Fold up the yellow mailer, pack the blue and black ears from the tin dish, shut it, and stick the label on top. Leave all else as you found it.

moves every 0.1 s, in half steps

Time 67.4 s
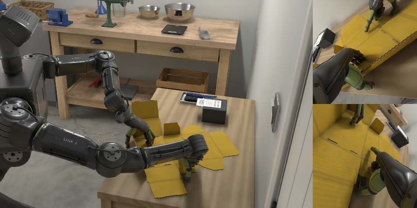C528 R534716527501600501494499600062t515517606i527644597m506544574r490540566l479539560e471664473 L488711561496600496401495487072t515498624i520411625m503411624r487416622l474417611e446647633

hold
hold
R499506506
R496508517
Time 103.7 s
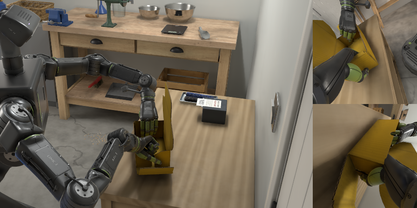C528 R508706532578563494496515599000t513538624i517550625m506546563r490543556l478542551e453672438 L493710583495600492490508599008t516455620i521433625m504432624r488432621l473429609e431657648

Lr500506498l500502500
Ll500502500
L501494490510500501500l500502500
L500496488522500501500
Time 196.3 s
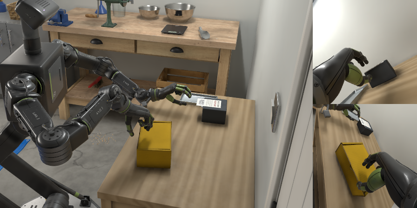C528 R490683548510599499578492562052t515513624i524580625m506579625r490540566l479539560e432648466 L542696638590541483460591508034t515478625i524429625m506429626r490460566l478461559e433678696

R528476431485442524500
R529478433483442525500
R527478433483442525500
R525478436483440525500
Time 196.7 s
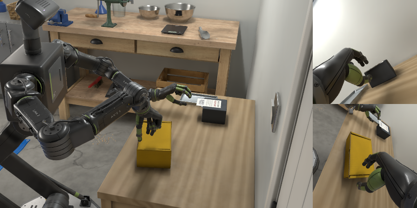C528 R496678532495599488546513588052t515513624i524580625m506580625r490540566l479539560e434643467 L542696638590541483460591508034t515478625i524429625m506429626r490460566l478461559e433678696

R527478435483440523500
R525480438483446521500
R515488461490466514500e533482530
R502494486
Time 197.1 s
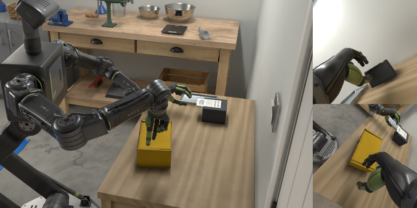C528 R501676522488596477513525596052t515513624i524580625m506580625r490540566l479539560e442640474 L542696638590541483460591508034t515478625i524429625m506429626r490460566l478461559e433678696

R498498498498498500500
hold
hold
L533502491t500496500i500504500m500504500
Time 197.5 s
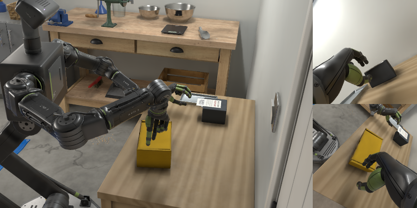C528 R500676522488596476513526596052t515513624i524580625m506580625r490540566l479539560e443639474 L543696638590541483460591508034t515478625i524429625m506429626r490460566l478461559e433678696

L562504485500498500500t500490498m500505498r500500499l501500499
L560500485t500496500m500503500r500500501l501500500
R498498498 L539498490t501490498i499504499m500505499r500500499l500500499
L522496497t500502500i500499500m500499500r500500501l500500501
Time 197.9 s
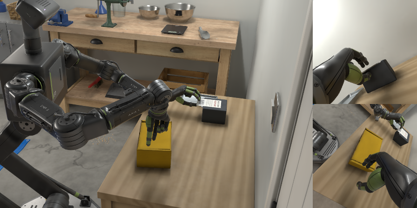C528 R501676522488596476513526596052t515513624i524580625m506580625r490540566l479539560e443639474 L554697635590541483460591508020t516469624i523434625m506434625r490460566l479461559e440680687

L512498498t500503500i500499500m500499500
L506496499t499505501
hold
hold
hold
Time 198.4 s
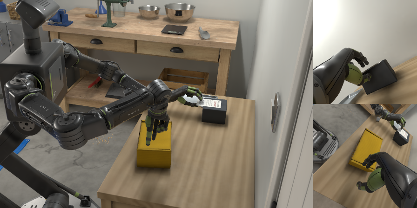C528 R500676522488596476513526596052t515513624i524580625m506580625r490540566l479539560e443639474 L556697635590541483460591508026t515474624i524433625m506432625r490460567l479461560e442680686

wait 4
L496498503
hold
L498498500
hold
Lt500494500i500504500m500504500
hold
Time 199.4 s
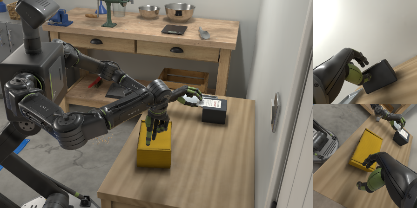C528 R500676522488596476513526596052t515513624i524580625m506580625r490540566l479539560e443639474 L555697635590541483460591508024t515472624i524433625m506433625r490460567l479461560e442680686

Lm500504500
Lt500496500i500504500m500504500
Lt500496500m500504500
Lt500496500i500504500m500504500
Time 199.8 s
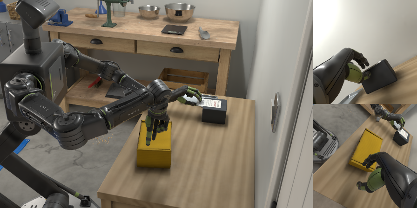C528 R500676522488596476513526596052t515513624i524580625m506580625r490540566l479539560e443639474 L556697635590541483460591508013t515466624i524439625m506439625r490460567l479461560e442680686

Lt500496500i500504500m500504500
Lt500496500i500504500m500504500
Lt500496500i500504500m500504500
Lt500496500i500504500m500504500
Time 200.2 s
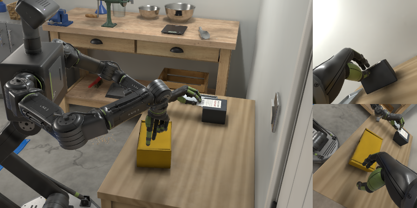C528 R500676522488596476513526596052t515513624i524580625m506580625r490540566l479539560e443639474 L556697635590541483460591508003t515461624i524443625m506444625r490460567l479461560e442680686

Lt500496500i500504500m500505500
Lt500499500i500505500m501500500
Lt500495498i500501499m500501499r500500499l500500499
Lt500494498i499501499r500500497l500500497
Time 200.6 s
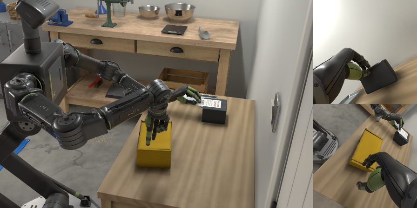C528 R500676522488596476513526596052t515513624i524580625m506580625r490540566l479539560e443639474 L555697635590541483460591508001t515461625i524446626m507445625r490460566l479461560e442680686

Lm500502499
Lr500500497l501500497
Lr500500497l501499498
Lt501497499r500499498
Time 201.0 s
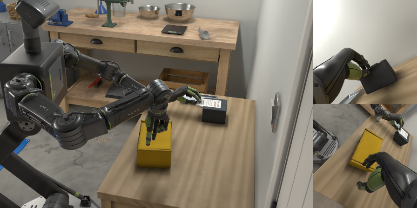C528 R500676522488596476513526596052t515513624i524580625m506580625r490540566l479539560e443639474 L555697635590541483460591508000t515459624i524445625m507445625r490460562l479460556e442680686

Lr500499498
Ll500500499
L498492500
L498482500
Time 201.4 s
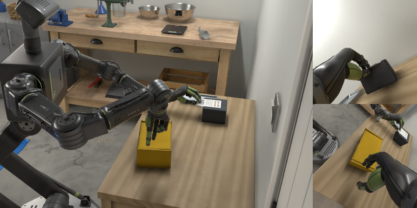C528 R500676522488596476513526596052t515513624i524580625m506580625r490540566l479539560e443639474 L555696635590541483460591508000t515459624i523445625m507445625r490459561l479460555e442680686

L498472500
L498462500
L496450501t500497499i500502499m499502499
L496440501e505476518
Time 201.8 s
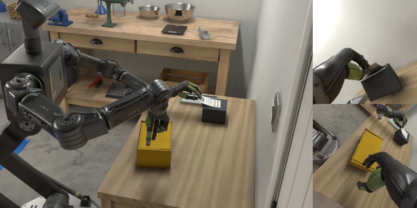C528 R500676522488596476513526596052t515513624i524580625m506580625r490540566l479539560e442639474 L556689635590541483460591508000t516458624i523446625m507446625r490459561l479460555e441678688

L494430501e505470520
L492424499e501466522
L492434501
L494468501
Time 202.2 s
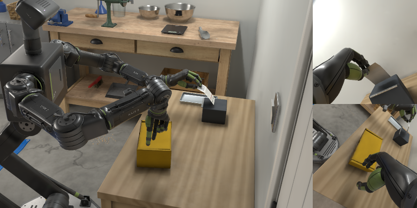C528 R500676522488596476513525596052t515513624i524580625m506580625r490540566l479539560e443640474 L555675635590541483460591508000t515458624i524446625m506446625r490459561l479460555e442671693

hold
hold
hold
hold
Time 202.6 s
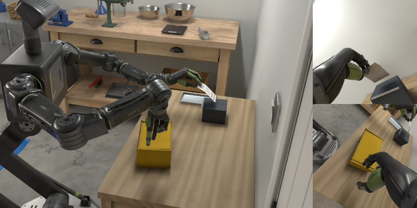C528 R500676522488596476513526596052t515513624i524580625m506580625r490540566l479539560e443640474 L554674636590541483460591508000t515458624i524446625m506446625r490459561l479460555e442671693

L455486482506510513500
L412474464512522527500e470432557
L393468457515526532500e467408561
L392472455515526534500
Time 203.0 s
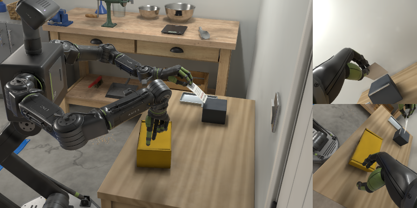C528 R500675522488596476513526596052t515513624i524580625m506580625r490540566l479539560e443640474 L540671630580555476448584519000t515458624i524446625m506446625r490459561l479460555e437659702

L392474455515526536500
L394476455515528536500
L396474455515528536500
L398476452513528534500
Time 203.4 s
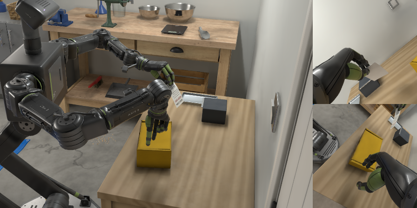C528 R500676522488596476513526596052t515513624i524580625m506580625r490540566l479539560e443640474 L517666620558576470435565539000t515458624i524446625m506446625r490459561l479460555e432642708

L414480440510534527500e500432498
L436486424503542520500
L467494414491550507500
L494502406479556495500
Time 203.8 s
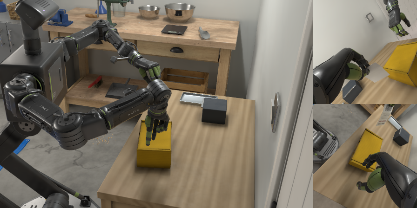C528 R500675522488596476513526596052t515513624i524580625m506580625r490540566l479539560e443640475 L502664604537583458442556559000t515458624i524446625m506446625r490459561l479460555e434631706

L510508402474558490500
L516508399474556488500
L517510396474556486500
L513516397472558488500
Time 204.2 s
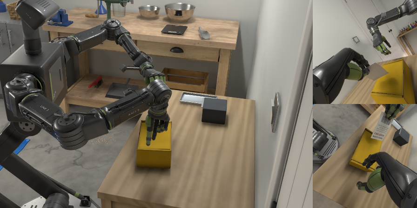C528 R501676522488596476513526596052t515513624i524580625m506580625r490540566l479539560e443640475 L505666582520570431474572565000t515458624i524446625m506446625r490459561l479460555e451627691

L507526398472558488500
L501534407476554487500
L496544442485534492500
L496548484
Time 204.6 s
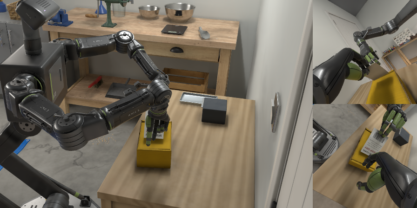C528 R501676522488596476513525596052t515513624i524580625m506580625r490540566l479539560e443640474 L505671564498557418501582557000t515458624i524446625m506446625r490459561l479460555e465636668

L498546512
R497498510 L499540520
R501506534 L499536522
R507514562500498500500 L499534522500500500500
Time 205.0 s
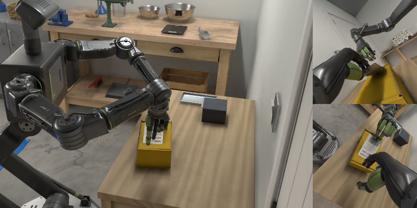C528 R501676524488596476513525596052t515513624i524580625m506580625r490540566l479539560e444640475 L504682566497556417502583556000t515458624i524446625m506446625r490459561l479460555e465642668

R508518580e536500539 L501530520
R508520580 L501526518
R503530564 L498522512
R501546546 L497518507
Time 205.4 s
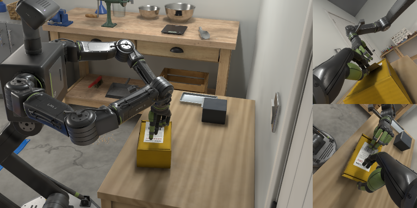C528 R503680538488596476513526596052t515513624i524580625m506580625r490540566l479539560e450641483 L505688569496556417502583556000t515458624i524446625m506446625r490459561l479460555e465646669

R498550527500500500500 L496508503
R498546512
R499526504 L498498500
R498514500m500502501
